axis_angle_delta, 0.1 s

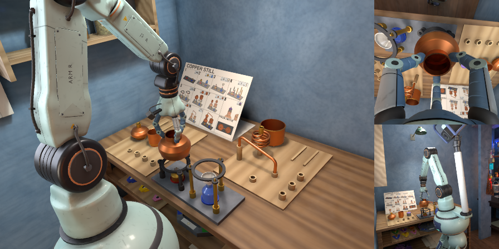R 44 -361 985, 1 0 -100, 91 -42 1, 52, tips 0 -34 146, 30 18 146, -29 17 146. Base. Camera -579 149 1472, 64 -59 -49, -71 -70 -8

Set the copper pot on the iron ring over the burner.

position: -0.6 0.8 -1.1; rotation: 0.57 0.78 -0.23 0.5; gripper: 3.7; thumb: 0.0 1.8 -0.6; index: -2.2 -1.3 -0.9; middle: 2.1 -1.3 -0.9
base: 0.0 0.0 0.0
